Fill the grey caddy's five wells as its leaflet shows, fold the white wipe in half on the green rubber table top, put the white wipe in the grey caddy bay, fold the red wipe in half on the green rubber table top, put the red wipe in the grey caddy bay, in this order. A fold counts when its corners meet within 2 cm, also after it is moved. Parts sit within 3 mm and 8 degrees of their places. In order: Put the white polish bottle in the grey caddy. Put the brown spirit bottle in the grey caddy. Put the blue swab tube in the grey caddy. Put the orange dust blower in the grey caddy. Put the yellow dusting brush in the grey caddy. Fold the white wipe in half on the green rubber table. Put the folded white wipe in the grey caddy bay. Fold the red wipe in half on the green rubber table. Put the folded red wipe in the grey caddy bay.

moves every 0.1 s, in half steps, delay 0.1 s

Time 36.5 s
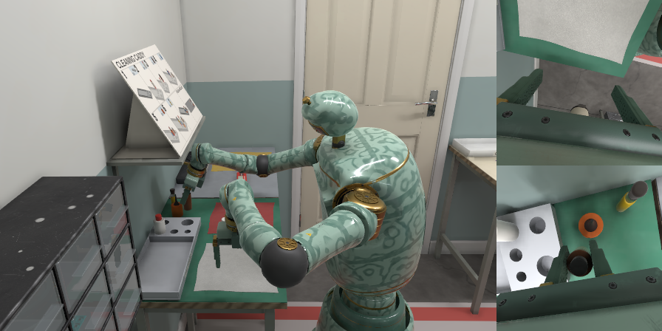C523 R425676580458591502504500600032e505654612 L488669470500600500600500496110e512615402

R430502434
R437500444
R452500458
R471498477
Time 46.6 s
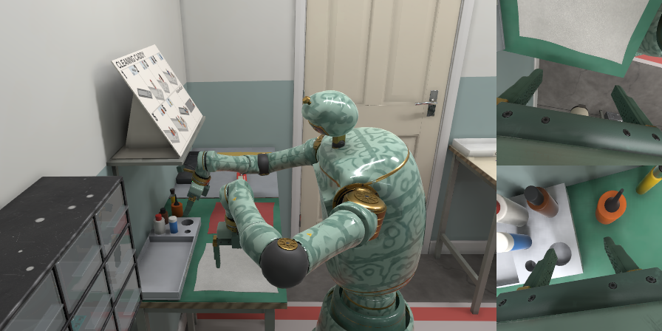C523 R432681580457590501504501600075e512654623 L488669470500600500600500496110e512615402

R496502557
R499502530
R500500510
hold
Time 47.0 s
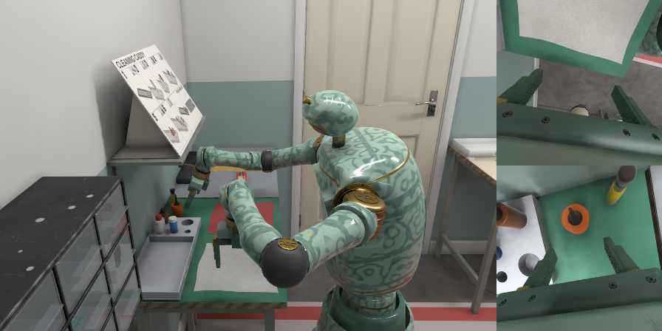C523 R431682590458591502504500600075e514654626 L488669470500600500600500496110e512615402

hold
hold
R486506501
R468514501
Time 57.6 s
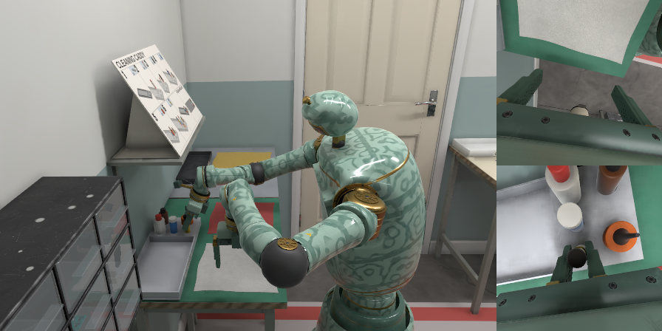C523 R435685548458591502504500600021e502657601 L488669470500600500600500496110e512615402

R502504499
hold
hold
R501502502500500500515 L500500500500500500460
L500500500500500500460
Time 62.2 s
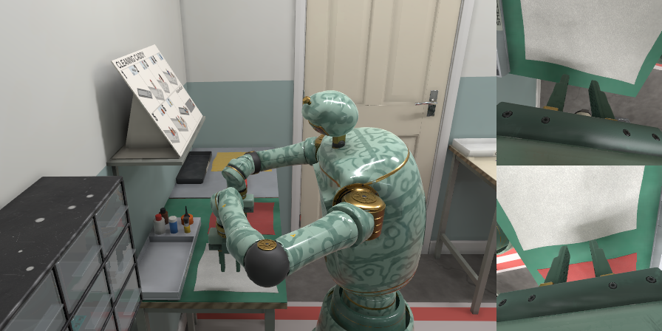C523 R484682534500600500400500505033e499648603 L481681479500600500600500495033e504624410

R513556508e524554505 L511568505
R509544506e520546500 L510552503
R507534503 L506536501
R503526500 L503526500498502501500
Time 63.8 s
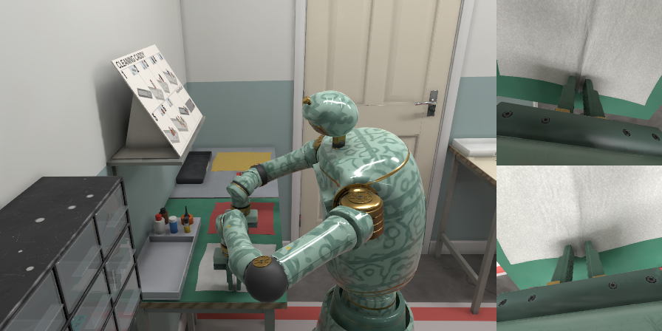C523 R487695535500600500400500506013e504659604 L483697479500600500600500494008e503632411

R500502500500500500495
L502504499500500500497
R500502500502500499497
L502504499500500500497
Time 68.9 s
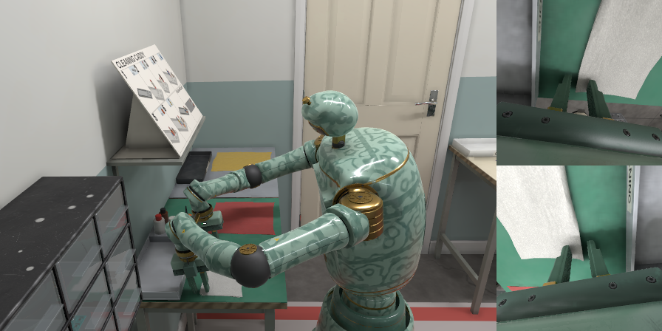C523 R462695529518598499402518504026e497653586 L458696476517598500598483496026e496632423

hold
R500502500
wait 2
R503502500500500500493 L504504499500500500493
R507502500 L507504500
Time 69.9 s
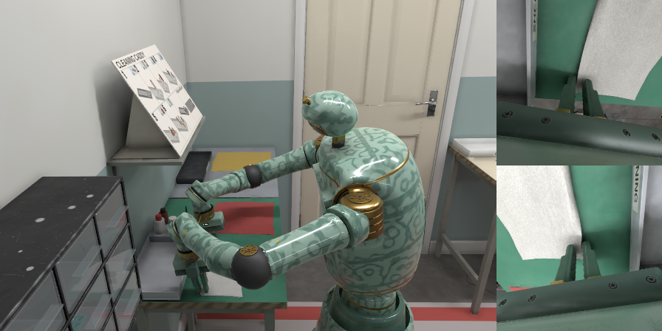C523 R463695529517599499402517504007e497653588 L460697476517599499599483496005e497633422

R507502500500500500497 L510504500499500498497
hold
hold
hold
R503480500502500506500 L503482500502500506500
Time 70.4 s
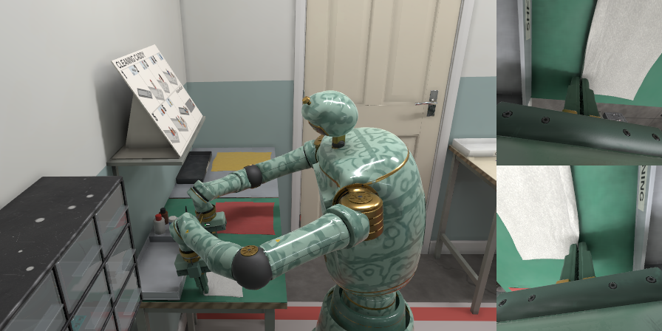C523 R464695529517599499401517504002e497653588 L460697476517599499598483496002e497632422

R500454500501500514500 L503456500502500513500
R497422500500500524500 L500422500502500523500
R496406501501500529500e486448522 L497404500501500532500
R496398501502500533500e487440519 L497396500500500534500
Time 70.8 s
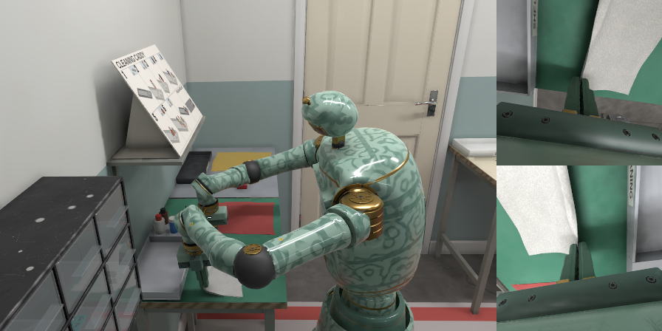C523 R464684529504600500400504504002e495645592 L460686476504600500600496496002e499625416

R490400500502500533500e489438515 L494398499502500533500
R477414502503500535500e491450509 L484414502502500533500
R460438506501500536500 L467438502501498536500
R440464509501500536500 L445464505501498536500
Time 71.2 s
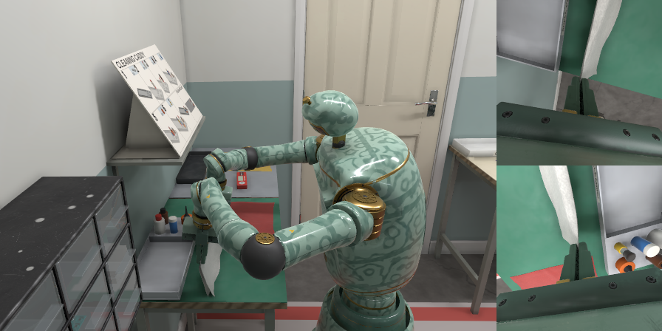C523 R460665530478598501402478504002e493635595 L458666476479598501598521496002e503617412

R425488509501500536500 L430488506501500536500
R417512508502500530500 L420512506501500532500
R411530507502500523500 L414530503501500526500
R413544506502500516500 L414542503502500516500
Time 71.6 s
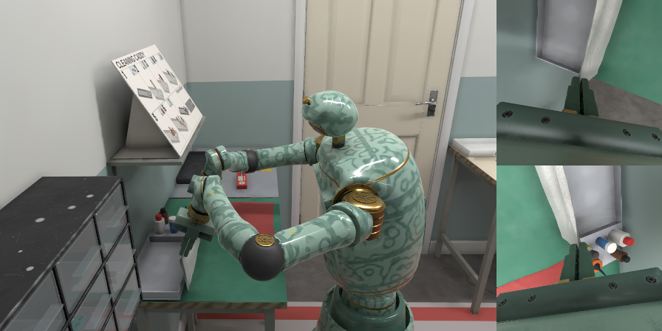C523 R444663531457590502410457504002e495644591 L442665478457590502590543497002e500623414

R420550506 L418550502500500510500
R425556505500498507500 L424556503500500507500
R430558506 L431558503499500506500
R439560504501500504500 L440558502
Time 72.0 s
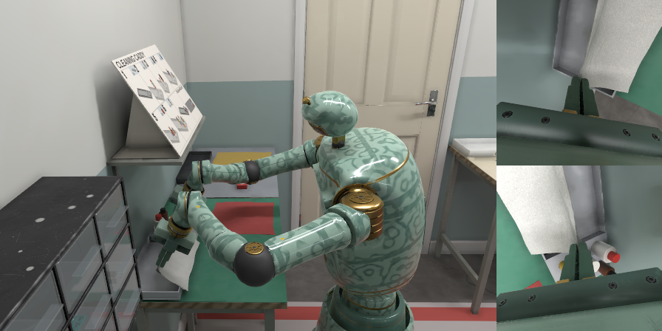C523 R427674532451587502413451503002e496650586 L425675478451587502587549497002e496631422

R448556503 L448558500500500503500
R461552504 L460554499
R470544502 L469546498
R475538503 L477538499
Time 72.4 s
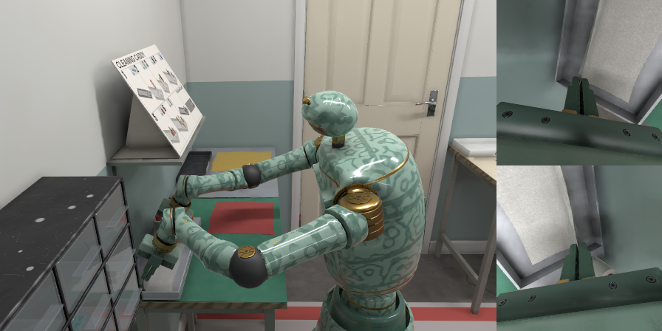C523 R416685533450587502413450503002e496651581 L415687479450587502587550497002e494637428

R481530501 L482530498
R490518503 L489520498
R497508502
hold
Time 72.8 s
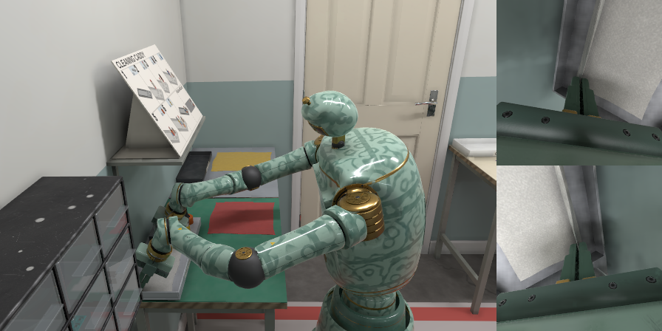C523 R413690533450587502413450503002e496651579 L411692479450587502587550497002e494639431

hold
R501500502500500500518 L502500499500500500518
hold
hold
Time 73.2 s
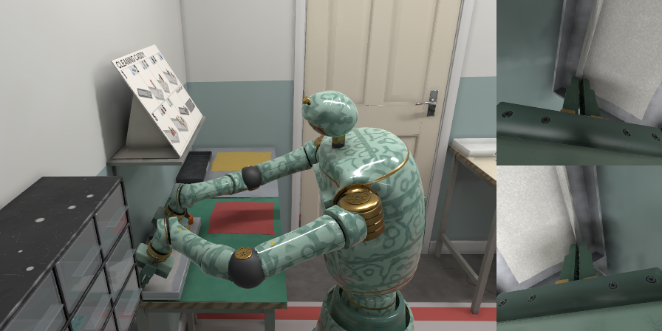C523 R413691533450587502414450503020e496651579 L411692478450587502587550497020e494639430

hold
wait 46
R503496500 L502496499
R506480501 L504480499
R509462499 L510462500
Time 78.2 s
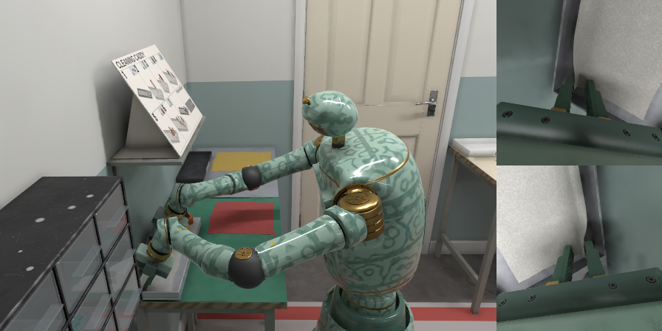C523 R413689533450587502413450503020e496651579 L412691478450587502587550497020e494639430

R516452498 L517450500
R526450499500500497500 L526450499500500497500
R550454498500500493500 L550454498500500493500e507466473
R575458498499500488500 L575460498498500487500
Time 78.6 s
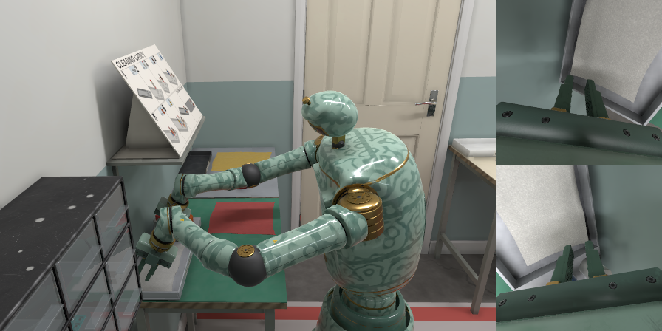C523 R419680532452588502412452503020e495649582 L418681478452588502588548497020e495633426

R595462498500500483500 L596460497498500484500
R604466501499500481500 L604466501499500481500
R605474516500502480500 L605474516500500480500
R602482535500502480500 L600480536499500478500
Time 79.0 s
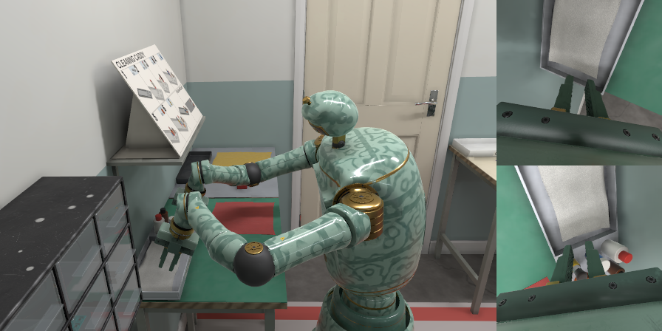C523 R440672534463593501407463504020e497651590 L439674479462593502593538496020e498627418

R592490559499502478500 L589490559498502480500
R584500580499502478500 L576498578498502480500
R576506588499502478500 L567504590498502480500
R570508590499502478500 L564506592500502480500
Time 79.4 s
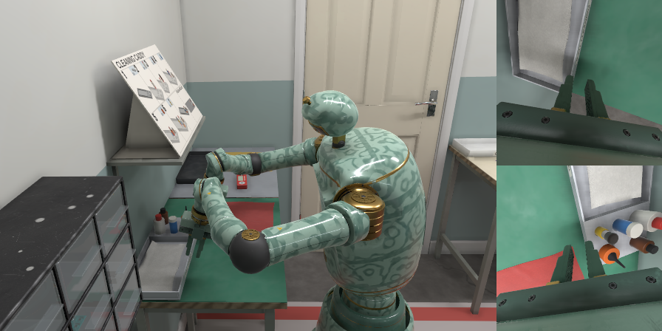C523 R457672549475597501403475505020e500646609 L455673494476597501597524495020e494622426

R568506591499502478500 L563506590499502481500
R570504590500502480500 L561506589499502481500
R569506593500502480500e557488582 L561504592499502481500
R568506591499502481500e563492578 L561504592500502483500
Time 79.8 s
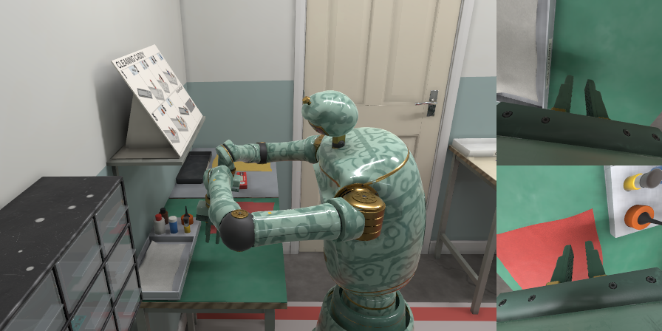C523 R471673568488599501401488506020e511643628 L467675513489599500599511494020e488618443

R565506594499502481500e571492575 L557506592501502484500
R560508597500502483500 L552508593501502487500
R551510601501502487500 L546508598500502490500
R542510603500502493500 L538510601500500493500
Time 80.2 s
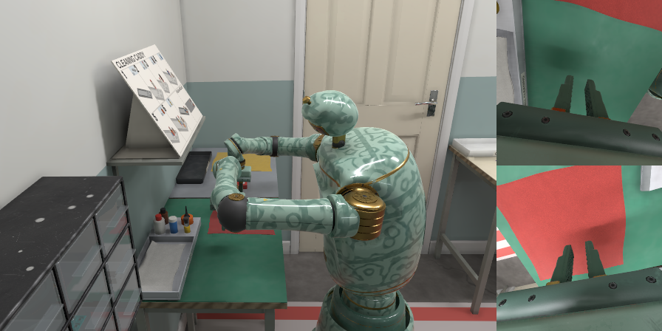C523 R483675588498600500400498507020e527641643 L478676533498600500600502492020e487618462

R533512604501502494500 L529512602
R524512598 L521512598
R518508580e564492528 L516510580
R513506559 L512506558
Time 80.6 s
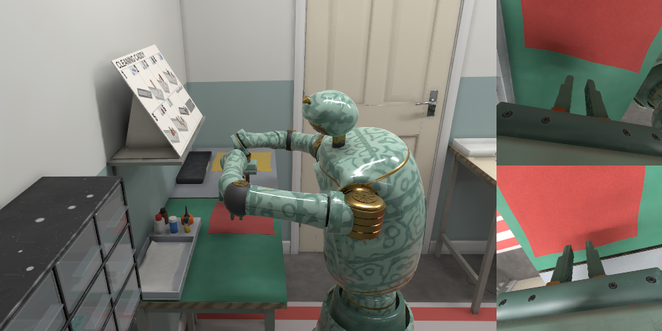C523 R488677608500600500400500508020e544639652 L483679553500600499600500493020e490620482

R507504530 L505502528
R501500509 L500500507
hold
hold
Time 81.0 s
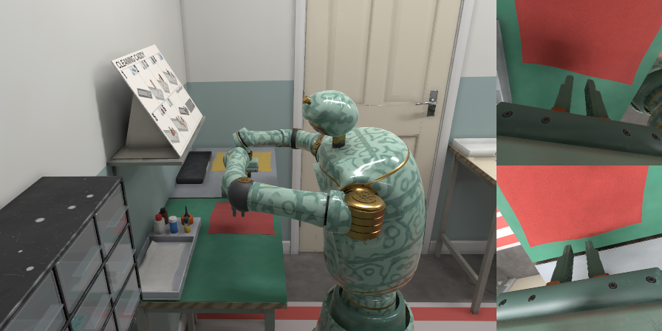C523 R489678612500600500400500508020e547638653 L484679557500600500600500493020e491620486

R500518500500498500513 L503518500500500500513
R500538500 L503538500
R499556498499498498500 L503556500502498499500
R497562500500498500500 L502564499
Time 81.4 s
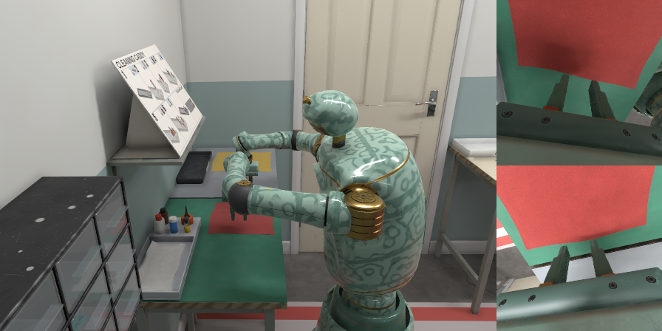C523 R488685613500600500400500507033e548641653 L484687557500600500600500493033e491625486

R498552501 L503554498500498500500
R500536500 L502536499
R502526499 L503524500
R502520499 L502520499
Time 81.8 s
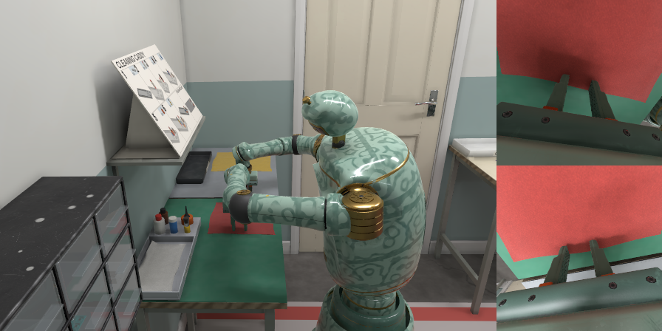C523 R488695613500600500400500507033e549645652 L484696557500600500600500494033e492631486

R500512500 L502512499
hold
hold
R502502499500500500493 L500506500500500500493
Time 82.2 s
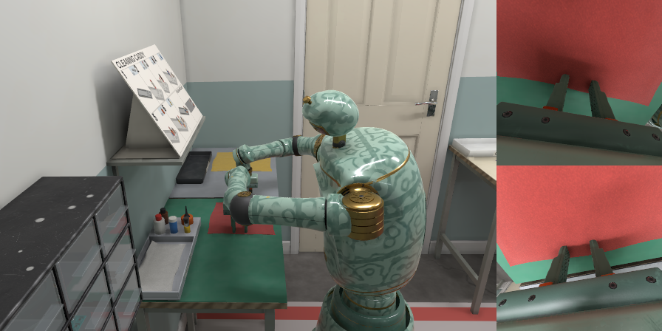C523 R488696613500600500400500506033e549646652 L484697557500600500600500494033e492632486

hold
R502502499499500498493 L502504499
L502504499500500500493
R503502500499500498493
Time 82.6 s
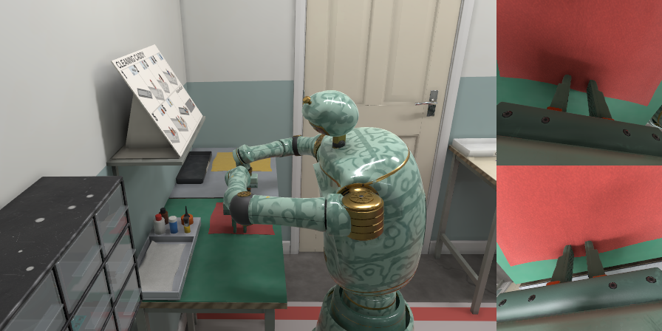C523 R488696613500600500400500506020e549646652 L484697557499600500600501494021e492632486

L500504500499500498493
R501502502500500500495
L502504499500500500494
R502502499500500500497
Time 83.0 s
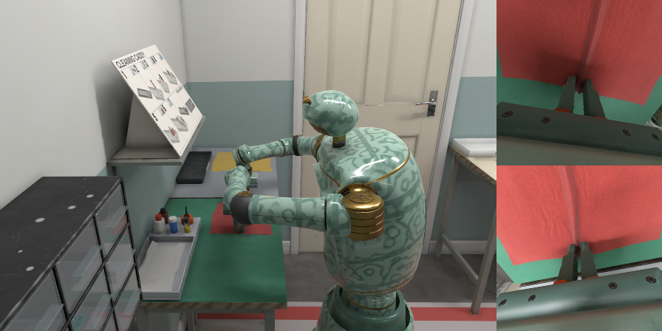C523 R488696613499600500400499507007e549646652 L484697557500600500600500494007e492632487

L502504499502500499497
R502502499502500499497
hold
hold
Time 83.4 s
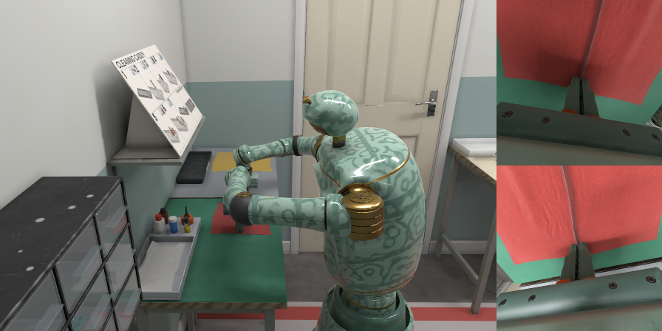C523 R488696613500600501400500507002e549646652 L484697557500600500600500494002e492632486

L500504500500500500497
hold
hold
R501478494 L500480493
R503450488 L501452487
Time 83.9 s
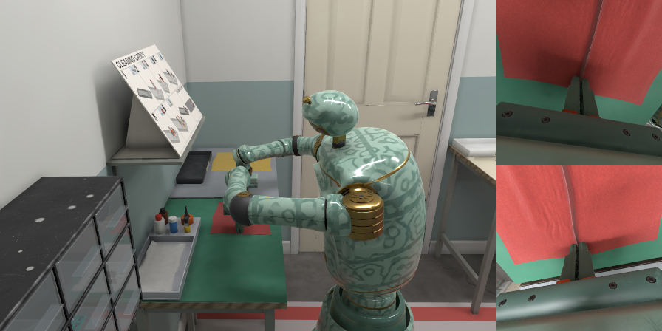C523 R488696612500600501400500507002e549645652 L485697557500600500600500494002e492631485

R503418480 L502420479
R504400475 L503398473
R503394470 L505392469
R503398463 L505396462
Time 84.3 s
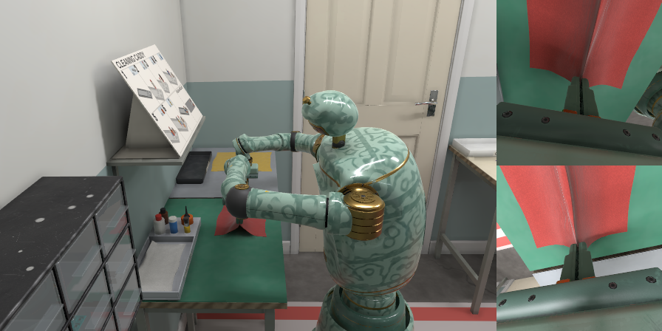C523 R489678608500600501400500506002e543638652 L485679553499600501600501494002e490618479

R506416439499500498500 L506416439
R507442414e434454476 L507442414498500497500
R507470397499498496500e423462464 L508468395
R508488391e420476454 L510486387499498496500
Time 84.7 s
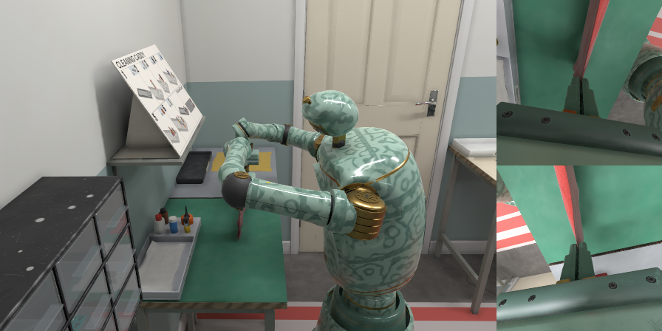C523 R490662594501600501400500506002e530629647 L486663539500600501600500494002e488608463

R510496387e419476445 L511496386498498494500
R510496387499500498500 L511498386
R509496385498500497500 L512498383
R507496387498498497500 L510498384498498497500
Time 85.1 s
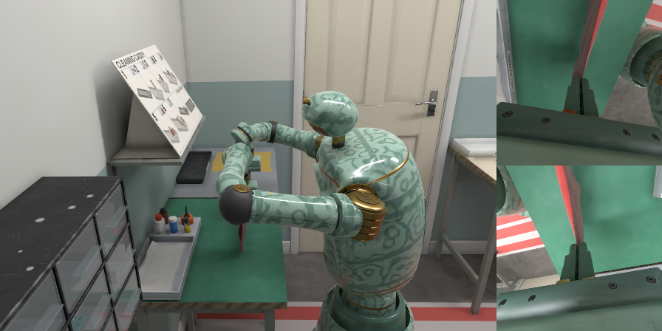C523 R492661567504600500400504505002e513624634 L488662512503600501600497495002e491608439

R509498385 L511498386
R509498385499500498500e435492404 L511498386496498495500
R509498385498500497500e443496400 L511498386
R505502390498498497500e452500399 L508500388499500496500
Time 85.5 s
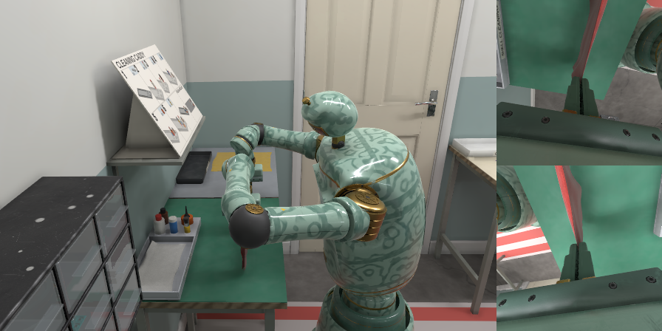C523 R494660546505600500400505505002e499621614 L491662491505600500600495496002e501609416

R488520415e467518420 L488518415
R465540444499500498500 L466540446
R448558476 L448556476
R438566496 L438564493
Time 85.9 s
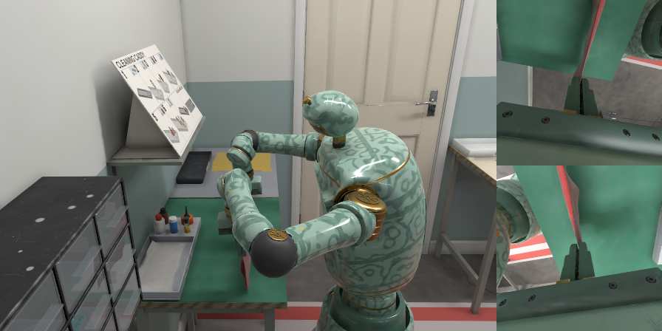C523 R490666530507600500400507504002e494627601 L487667475507600501600493496002e507616407

R435570502 L435566502498500501500
R436570504 L435566505
R436570504e509568481 L434566504
R437566506 L436564504
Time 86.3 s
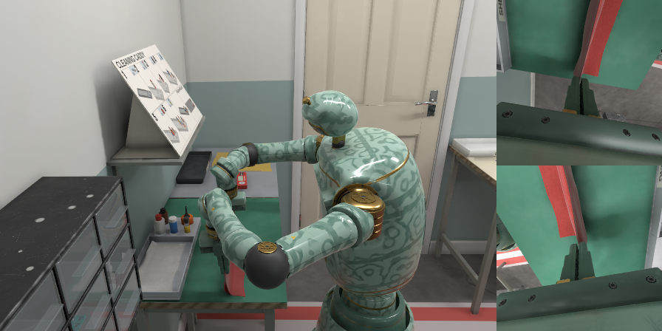C523 R476680530508600500400508504002e495640598 L473681475508600500600492496002e502626412

R447556506 L448554503500498503500
R459546505501500504500 L458542503
R468538503 L465532503501500504500
R474530504 L472526503501500504500
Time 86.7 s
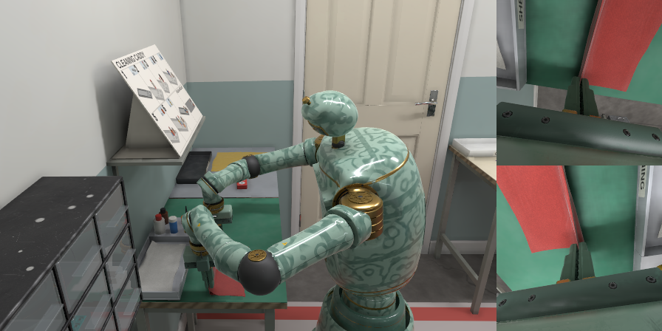C523 R466691531507600500400507504002e496648594 L463692475507600500600493496002e500632416

R484520504 L482516503
hold
hold
R501504502 L500498500498500501500
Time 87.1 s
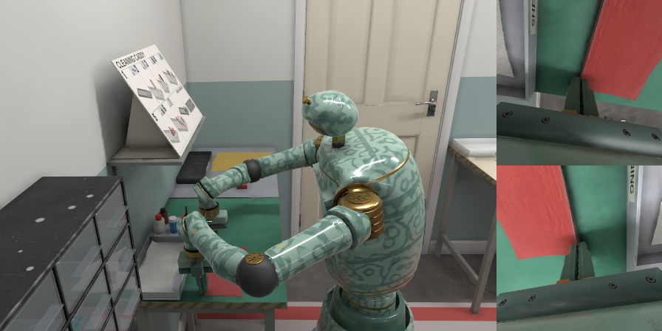C523 R463694531506600500400506504002e497650593 L460695475506600500600494496002e499634417

R500502503501500502524 L498498501498500501524
R497498502 L497494502
R494494502500500500500 L492488503500500500500
R494478499499500496500 L494474505500500497500
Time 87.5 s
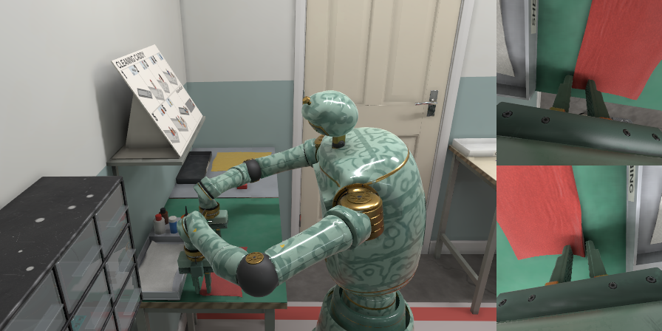C523 R462693531505600500400505504026e497649593 L459695475506600500600494496026e499633418

R496466501500500493500 L497464502501500494500
R497464500500500493500 L498462501500500493500
R500470500 L500470503
R500482500500500497500 L501482502500500497500
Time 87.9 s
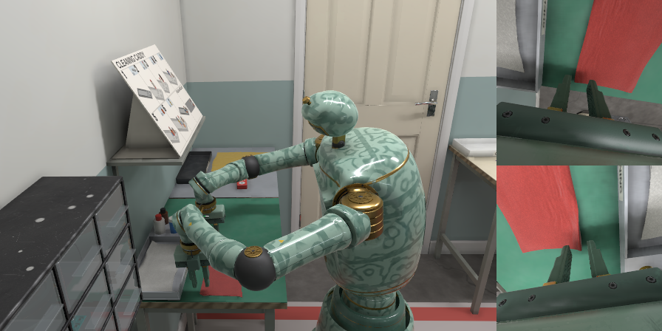C523 R461687531510600500401510504026e495643592 L458688475510600500599490496026e498629419

hold
hold
L500498500
hold
